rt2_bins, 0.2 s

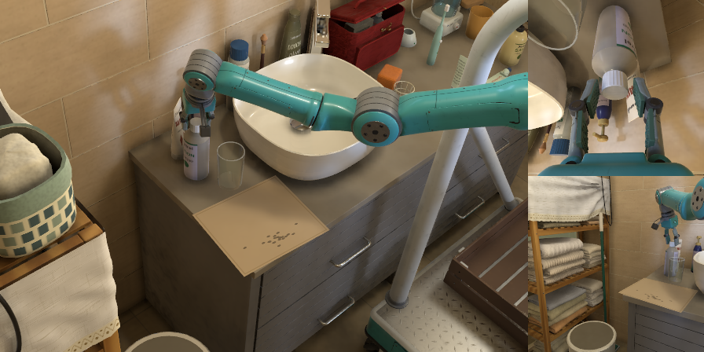R 749 -716 182, -15 -30 -94, 90 -45 0, 44. Camera 1556 333 1340, -50 -49 -71, -75 66 7

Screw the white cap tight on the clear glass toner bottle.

0 128 128 128 129 128 209 138
